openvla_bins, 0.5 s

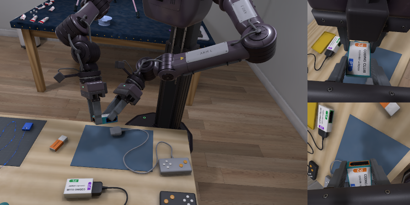R -184 53 691, 9 98 19, -51 -12 85, 44. L -146 41 712, -59 77 -25, -51 -11 85, 44. Camera 570, 11 -79 -60

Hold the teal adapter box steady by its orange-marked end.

128 128 128 128 128 128 80 131 125 128 128 128 128 142
